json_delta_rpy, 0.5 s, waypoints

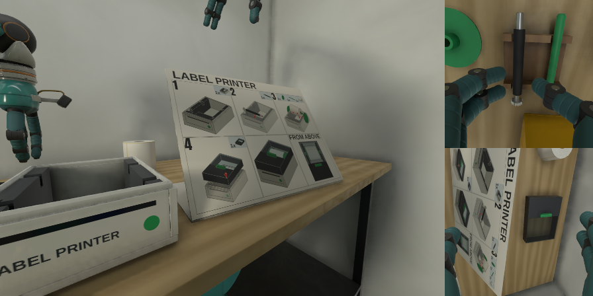R 603 34 386, 22 23 -95, 65 69 32, 126, tips 0 -75 146, 12 74 147, -12 74 147. L 505 461 87, 0 0 -100, -71 -70 0, 28, tips 0 23 143, 12 -22 145, -12 -22 145. Base. Head 6 7. Camera 184 9 144, 99 10 -12, 10 -100 0

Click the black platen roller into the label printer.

{"right": {"position": {"x": 0.0, "y": -0.1, "z": 0.0}}, "left": {"position": {"x": 1.7, "y": 0.1, "z": -18.2}, "grip": 0.34, "thumb": {"thumb_x": 0.0, "thumb_y": 8.8, "thumb_z": 3.0}, "index": {"index_x": 0.0, "index_y": -7.3, "index_z": 1.9}, "middle": {"middle_x": 0.0, "middle_y": -7.3, "middle_z": 1.9}}, "base": {"forward": 0.0, "left": 0.1, "turn_left": 0.0}, "head": {"pan": -0.2, "tilt": 0.0}}
